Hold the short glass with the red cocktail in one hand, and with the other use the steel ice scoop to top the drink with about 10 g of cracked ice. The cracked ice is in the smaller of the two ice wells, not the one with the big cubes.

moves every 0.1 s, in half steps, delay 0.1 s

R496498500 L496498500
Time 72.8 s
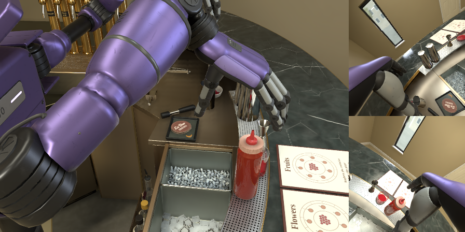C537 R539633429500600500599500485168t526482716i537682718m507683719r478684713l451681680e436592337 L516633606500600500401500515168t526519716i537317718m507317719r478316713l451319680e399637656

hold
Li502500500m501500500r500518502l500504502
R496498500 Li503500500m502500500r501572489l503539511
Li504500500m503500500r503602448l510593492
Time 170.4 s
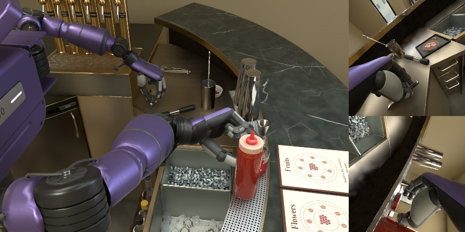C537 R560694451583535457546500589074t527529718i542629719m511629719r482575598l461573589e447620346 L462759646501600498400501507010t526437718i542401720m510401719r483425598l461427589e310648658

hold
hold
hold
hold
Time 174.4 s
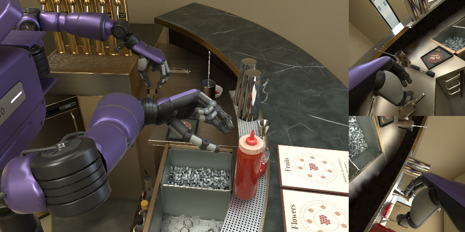C537 R534683465583535457546500589087t526525718i542638720m511639719r483570616l463568604e446610355 L466733643501600498400501507030t526446718i541390720m511390720r483430615l462432604e309647658

hold
hold
hold
hold
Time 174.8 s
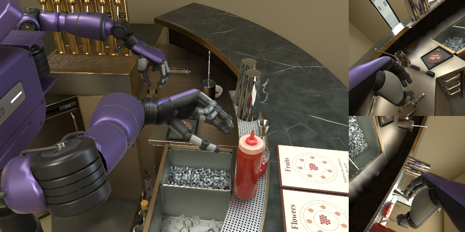C537 R534683465583535457546500589087t526525718i542638720m511639719r483570616l463568604e446610355 L466733643501600498400501507030t526446718i541390720m511390720r483430615l462432604e309647658

hold
hold
hold
hold
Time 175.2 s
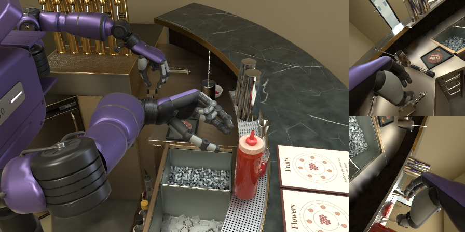C537 R534683465583535457546500589087t526525718i542638720m511639719r483570616l463568604e446610355 L466733643501600498400501507030t526446718i541390720m511390720r483430615l462432604e309647658

hold
hold
hold
hold
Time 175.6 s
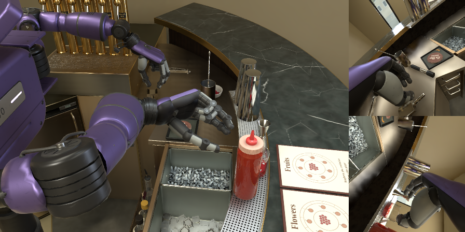C537 R534683465583535457546500589087t526525718i542638720m511639719r483570616l463568604e446610355 L466733643501600498400501507030t526446718i541390720m511390720r483430615l462432604e309647658

done
